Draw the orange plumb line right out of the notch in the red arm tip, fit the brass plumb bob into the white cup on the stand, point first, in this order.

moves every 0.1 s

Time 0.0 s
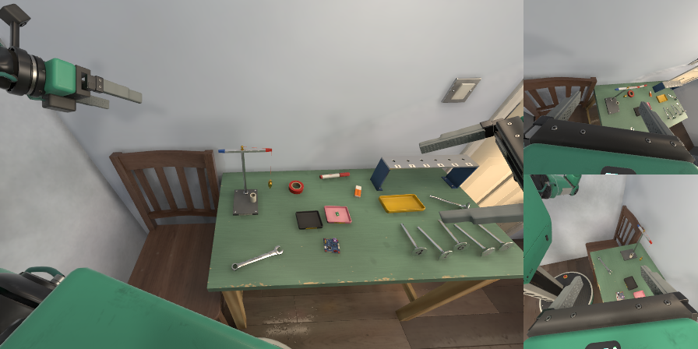C544 R557558305425561527517477596110e642594248 L419552360546560565589471464110e347590289

R500499499 L500499499
R499502502
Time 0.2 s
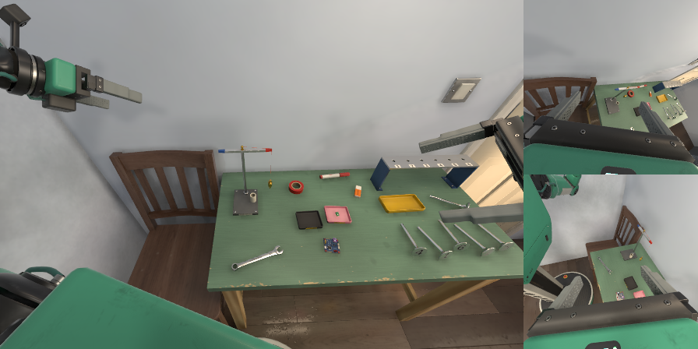C544 R557558305425561527517477596110e642594248 L419552360546561565589471464110e347590289

R497507508500499500494
R494514515499499501500
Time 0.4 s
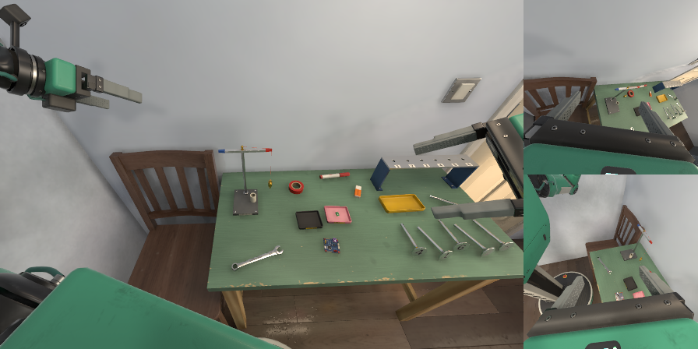C544 R556560308425561527516477596104e642595249 L419552360546561565589471464110e347590289

R492519522498499501494
R490524528498498500500
